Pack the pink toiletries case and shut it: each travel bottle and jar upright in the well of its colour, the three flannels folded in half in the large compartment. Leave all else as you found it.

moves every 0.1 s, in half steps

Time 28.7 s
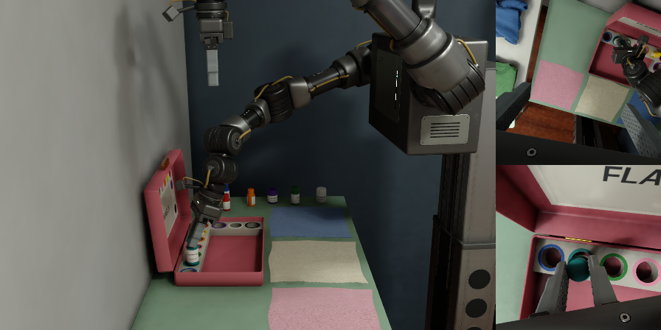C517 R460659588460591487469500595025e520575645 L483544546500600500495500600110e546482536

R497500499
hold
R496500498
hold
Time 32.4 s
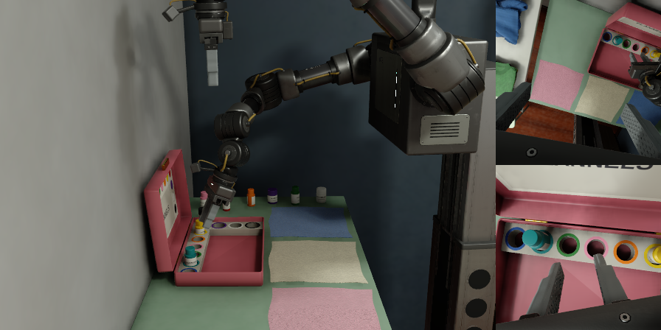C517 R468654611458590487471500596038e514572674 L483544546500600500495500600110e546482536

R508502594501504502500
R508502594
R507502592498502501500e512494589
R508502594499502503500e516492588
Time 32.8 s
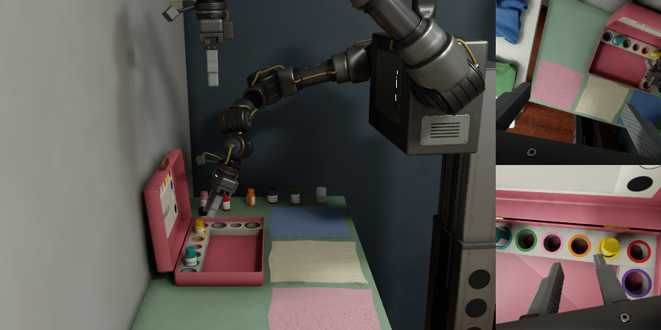C517 R469655631456589488473500596038e515572693 L483544546500600500495500600110e546482536

R508502594499502503500e522496586
R510502593e527496586
R508502594498504501500e530494584
R507500592499504503503
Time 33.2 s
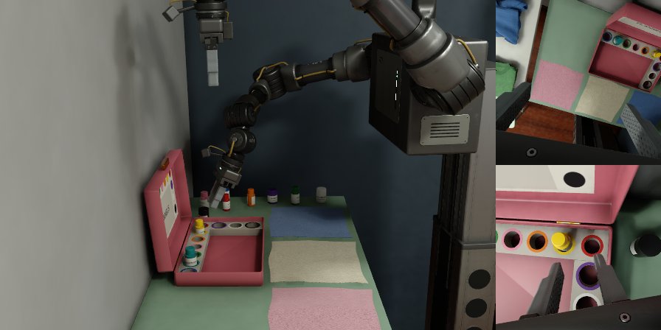C517 R471655651455588488475500597038e521571712 L483544546500600500495500600110e546482536

R508502594
R508502594501502502500
R510502593498502501500e544490572
R510502593498502501500
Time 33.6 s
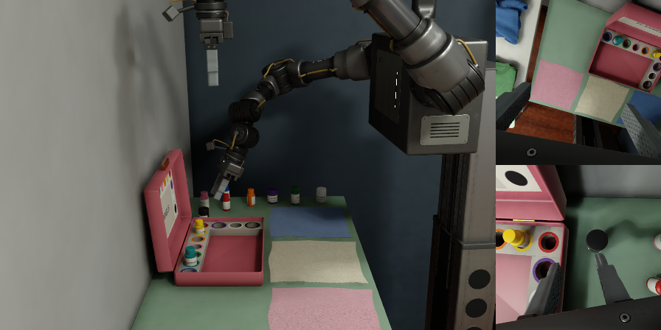C517 R473655670453588489476500597041e529570728 L483544546500600500495500600110e546482536

R508502594499504503500
R507502592
R508500591499502503500
R508500594499502503500e551484555
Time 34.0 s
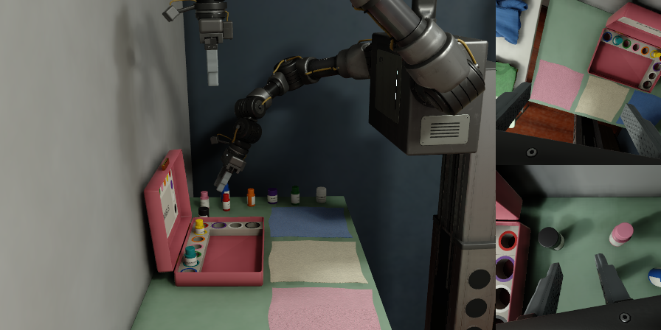C517 R474656690452587490478500598041e540568742 L483544546500600500495500600110e546482536

R510502593499502503500
R507500592499502503500
R508502591
R506504588499504503500
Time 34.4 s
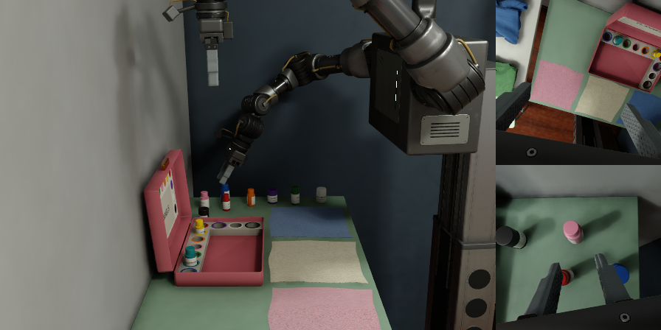C517 R476656710450586490480500598041e551566752 L483544546500600500495500600110e546482536

R507512575
R506520559
R502528535
R502536518
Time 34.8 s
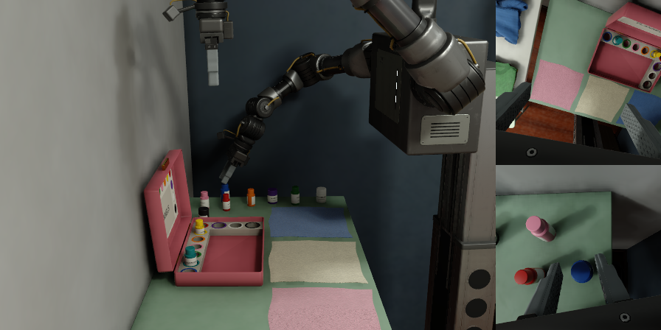C517 R476661721450586490481500598041e557567755 L483544546500600500495500600110e546482536

R502534506
R501526502e494506495
R500516500
R499508498
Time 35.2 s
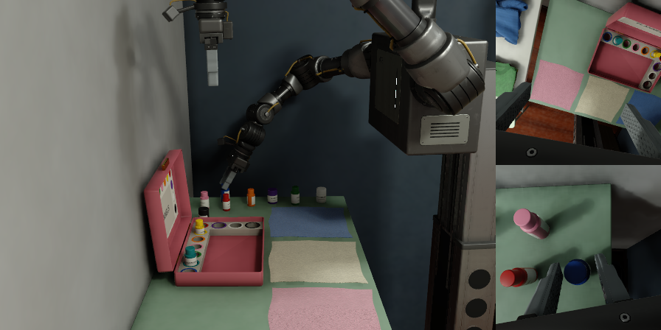C517 R477666721450586490481500598041e556569754 L483544546500600500495500600110e546482536

hold
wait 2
R502500499
R503498498
R505498497
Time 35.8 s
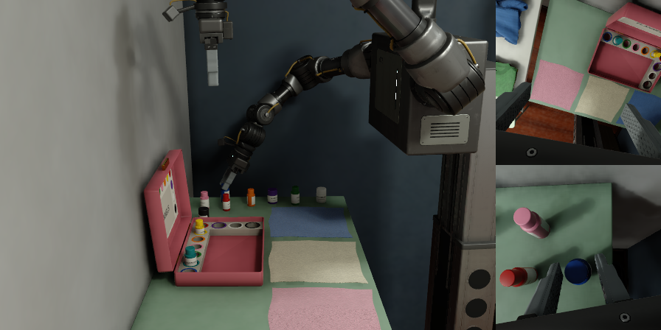C517 R477666721450586490481500598041e556569754 L483544546500600500495500600110e546482536

R505498497
hold
hold
hold
R500500500500500500497
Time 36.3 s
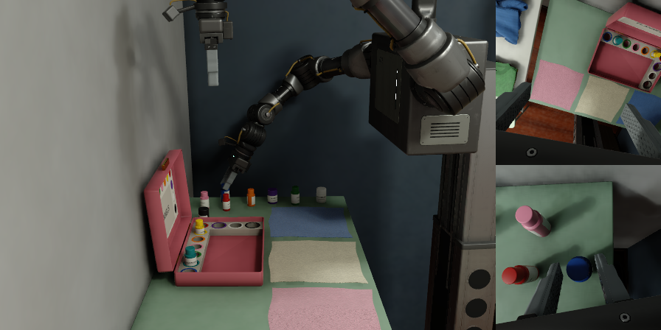C517 R477666720450586490481500598041e556569754 L483544546500600500495500600110e546482536

hold
hold
R500498500500500500497
hold
